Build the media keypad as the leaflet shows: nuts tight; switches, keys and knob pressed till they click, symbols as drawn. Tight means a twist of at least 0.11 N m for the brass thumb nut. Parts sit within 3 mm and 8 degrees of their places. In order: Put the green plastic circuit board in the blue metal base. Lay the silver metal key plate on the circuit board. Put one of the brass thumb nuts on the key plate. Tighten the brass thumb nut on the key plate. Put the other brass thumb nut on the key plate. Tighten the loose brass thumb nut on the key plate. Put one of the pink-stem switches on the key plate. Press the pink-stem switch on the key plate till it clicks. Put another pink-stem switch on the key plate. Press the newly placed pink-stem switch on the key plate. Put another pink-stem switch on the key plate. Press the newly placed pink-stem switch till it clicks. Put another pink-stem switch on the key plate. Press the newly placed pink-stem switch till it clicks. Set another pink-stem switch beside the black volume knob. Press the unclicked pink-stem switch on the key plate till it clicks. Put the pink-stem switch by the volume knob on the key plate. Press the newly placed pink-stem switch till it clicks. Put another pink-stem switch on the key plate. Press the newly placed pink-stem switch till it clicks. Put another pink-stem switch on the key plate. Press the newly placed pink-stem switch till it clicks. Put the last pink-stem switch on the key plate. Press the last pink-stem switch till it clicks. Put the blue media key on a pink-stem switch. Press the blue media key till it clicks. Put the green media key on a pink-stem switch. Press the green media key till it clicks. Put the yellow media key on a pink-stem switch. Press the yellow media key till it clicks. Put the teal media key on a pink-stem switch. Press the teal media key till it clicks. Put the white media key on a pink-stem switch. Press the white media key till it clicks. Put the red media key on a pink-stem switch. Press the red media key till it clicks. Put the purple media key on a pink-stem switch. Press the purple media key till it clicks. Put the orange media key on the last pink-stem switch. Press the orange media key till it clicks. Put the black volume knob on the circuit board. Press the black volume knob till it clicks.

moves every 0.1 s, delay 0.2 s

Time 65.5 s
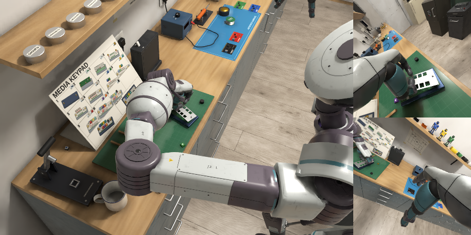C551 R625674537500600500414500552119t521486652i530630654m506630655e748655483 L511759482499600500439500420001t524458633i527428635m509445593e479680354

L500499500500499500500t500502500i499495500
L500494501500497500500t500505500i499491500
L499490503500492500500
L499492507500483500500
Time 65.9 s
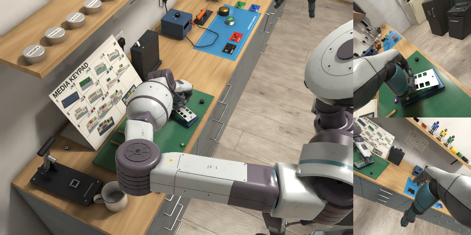C551 R625674537500600500414500552119t521486652i530630654m506630655e748655483 L511759482499600500440500420000t524454633i528433636m509445593e479679354

L499496510500476500500i500499500e503466505
L498498511500475500500e505461509
L498499511501475500500e507462512
L499500510501475500500e506474511
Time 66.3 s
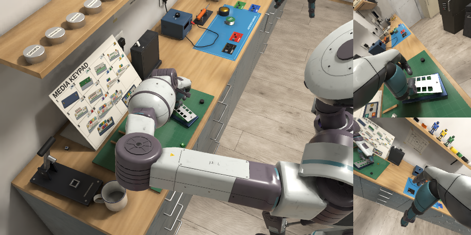C551 R624674537500600500414500552119t521486652i530630654m506630655e748654483 L511756484499600500460499408004t524459633i527424635m509445593e480670355

L498499510500476500500e502498508
L499502509500475500500e498521505
L497501512501472501500e499520508
L497500513501469501500
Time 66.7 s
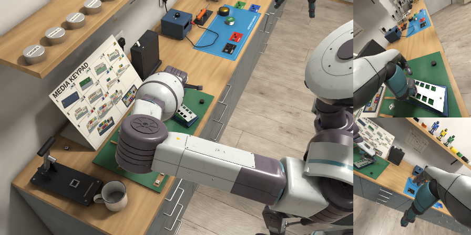C551 R625674537500600500414500552119t521486652i530630654m506630655e748655483 L510756489500600499495499400004t524460633i527424636m509445593e482661359

L498499514500468501500
L499500514500468502500
L499503514500468502500e509506532
L498507513500470501500e511506535
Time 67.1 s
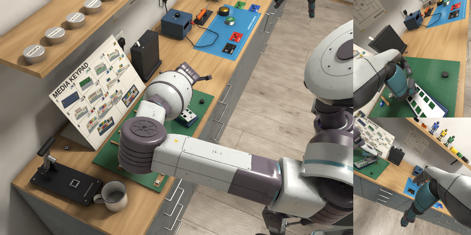C551 R624674537500600500414500552119t521486652i530630654m506630655e748654483 L509755494501600500539499408004t524460633i527424636m509445593e482668364

L498516510500477501500e509510528
L499525506500485502500
L500524503
L500518501500498501500
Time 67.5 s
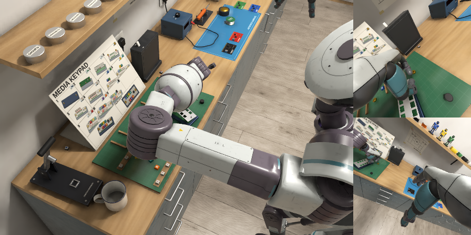C551 R625674537500600500414500552119t521486652i530630654m506630655e748654483 L508759499501600500573499431004t524460633i527424635m509445593e485671377

L500510499
hold
hold
hold
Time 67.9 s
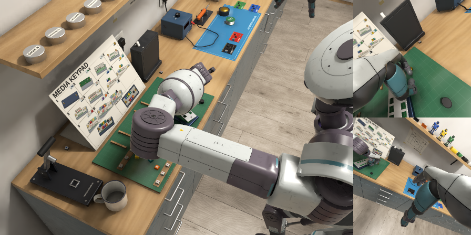C551 R624674537500600500414500552119t521486652i530630654m506630655e748655483 L508767500500600500577500436004t524460633i527424636m509445593e486677380

hold
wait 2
L497499497
L494499494
L493500492e497496492
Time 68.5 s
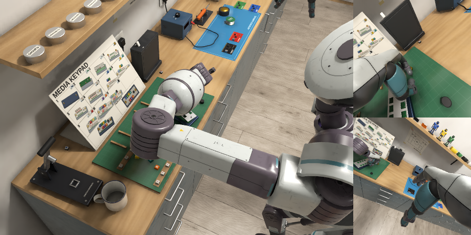C551 R625674537500600500414500552119t521486652i530630654m506630655e748655483 L508767500499600500577501436004t524460633i527424636m509445593e486677380

L494500493
L496500495
L497500496
L497500496
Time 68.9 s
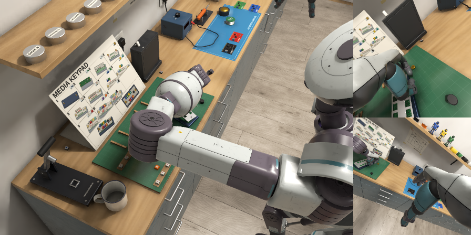C551 R625674537500600500414500552119t521486652i530630654m506630655e748654483 L505766497499600500577501436004t524460633i527424636m509445593e485676377

L497500497
L498500497
L498500498
L498500498
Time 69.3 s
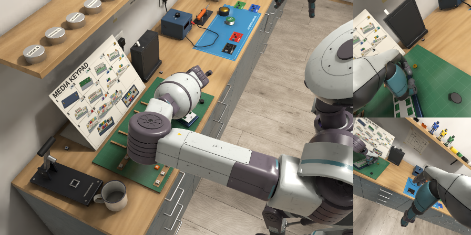C551 R625674537500600500414500552119t521486652i530630654m506630655e748654483 L504767495499600500577501436004t524460633i527424636m509445593e485676375

hold
L499500499
L499500499
hold
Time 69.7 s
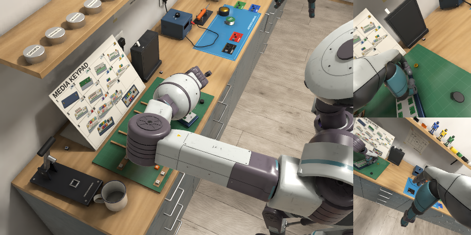C551 R625674537500600500414500552119t521486652i530630654m506630655e748654483 L503767494499600500577501436004t524460633i527424635m509445593e484676374

L500500499
hold
hold
hold
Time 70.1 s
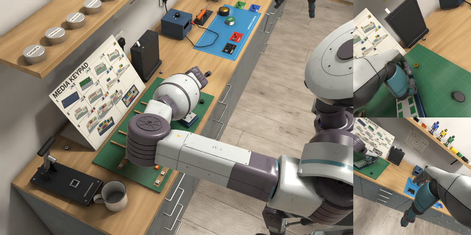C551 R625674537500600500414500552119t521486652i530630654m506630655e748654483 L503767494499600500577501436004t524459633i527424636m509445593e484676374

L500495500t500503500i500497500
L499488501t500505500i499495500
L497480504500499500500t500505500e501486501
L494477508500497500500e503484506
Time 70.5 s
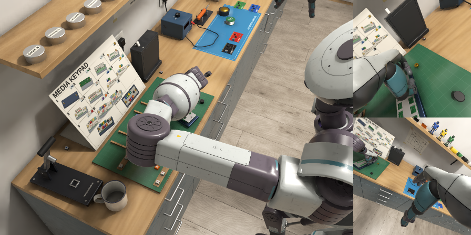C551 R625674537500600500414500552119t521486652i530630654m506630655e748654483 L503766494499600500577501436005t524460633i527424635m509445593e484676373

L488484518500493500500e506492515
L482498525499490500500e509503524
L485513521499492500500e508512522
L492522512500496500500e505515514
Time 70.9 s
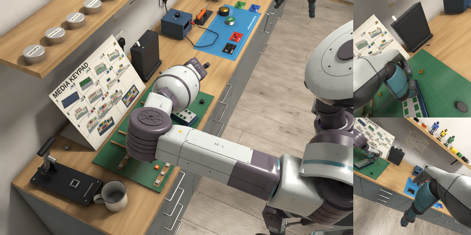C551 R625674536500600500414500552119t521486652i530630654m506630655e748655483 L500758498499600501580501440012t524465633i526419636m509445593e485671376

L497521504e502513506
L499515500e501508503
L500507499e500504500
hold
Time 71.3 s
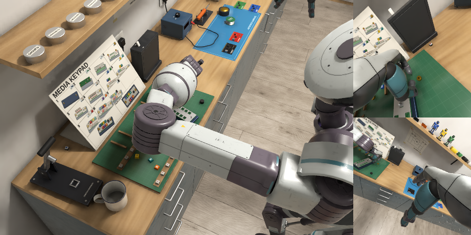C551 R624674537500600500414500552119t521486652i530630654m506630655e748654483 L496765504500600499585500447012t524465633i526419636m509445593e488676383

hold
L500501500
hold
hold
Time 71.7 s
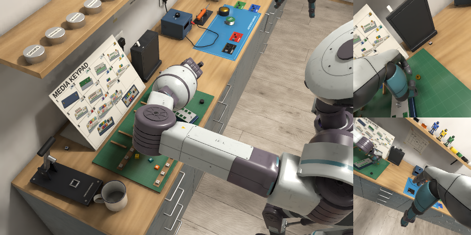C551 R625674537500600500414500552119t521486652i530630654m506630655e748654483 L496767504500600500585500447012t524465633i526419636m509445593e488677383

hold
L502503502
L504506505
L505510508
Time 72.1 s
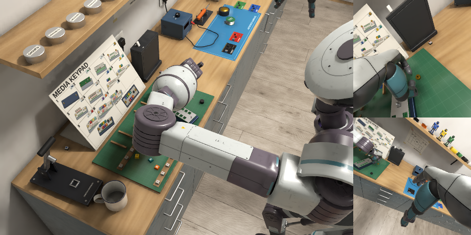C551 R625674537500600500414500552119t521486652i530630654m506630655e748654483 L496767504500600500585500447012t524465633i526419636m509445593e488677383

L505512509
L503511507
L501508503
hold
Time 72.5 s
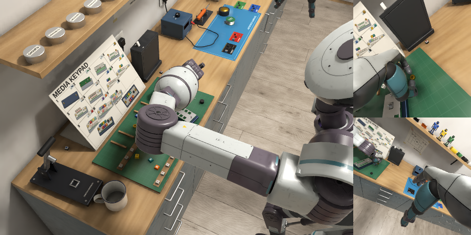C551 R625674537500600500414500552119t521486652i530630654m506630655e748654483 L498771507500600500585500447012t524465633i526419636m509445593e489681386

hold
L501503500
hold
L501502500t500498500i500501501
L501501500t500495500i501504501
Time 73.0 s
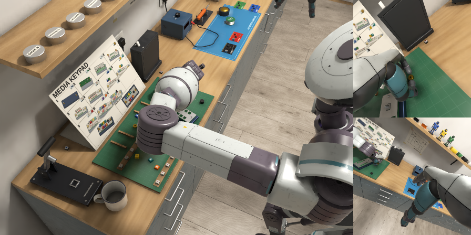C551 R625674537500600500414500551119t521486652i530630654m506630655e748654483 L498772508499600500585501447012t524465633i526419635m509445593e490682387

L501499500
Li501505500
Lt500498500i500505500
Li500505500
Lt500503500i500501500
